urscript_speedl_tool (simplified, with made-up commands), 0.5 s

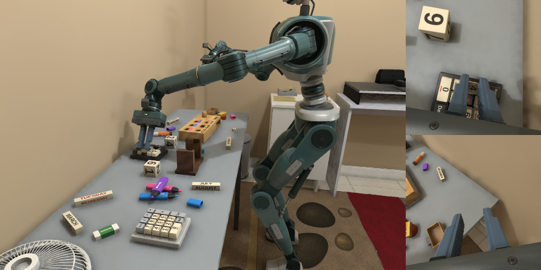R -11 218 1631, -56 64 -52, -68 0 74, 29. L -206 371 894, -16 86 -49, -95 0 33, 15. Base. Camera 426, 0 35 94, 100 0 0

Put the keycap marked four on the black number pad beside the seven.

right: speedl(in_tool([0.000, 0.000, 0.000, 0.00, 0.00, 0.00]), a=5)
right: rq_move(188)
left: speedl(in_tool([-0.005, 0.001, 0.008, 0.01, 0.00, -0.01]), a=5)
left: rq_move(232)
set_base([0.000, 0.000, 0.000])
